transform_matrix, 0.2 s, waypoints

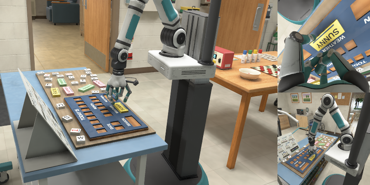R 415 134 68, 1 0 -100, 100 4 1, 50, tips 0 -47 146, -20 7 93, 15 22 147, -15 21 146, 13 4 122. Base. Camera 806 1489 684, -33 -87 -37, -94 33 7
matrix: -0.037 0.999 0.015 0.415 0.999 0.037 -0.002 0.134 -0.002 0.015 -1.000 0.068; gripper: 0.050; thumb: 0.000 -0.047 0.146; index: -0.020 0.007 0.093; middle: 0.015 0.022 0.147; ring: -0.015 0.021 0.146; little: 0.013 0.004 0.122
base: 0.000 0.000 0.000

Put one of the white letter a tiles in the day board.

matrix: 0.231 0.973 0.010 0.437 0.973 -0.231 0.006 0.082 0.008 0.008 -1.000 0.071; middle: 0.016 0.021 0.147; little: 0.014 0.005 0.121
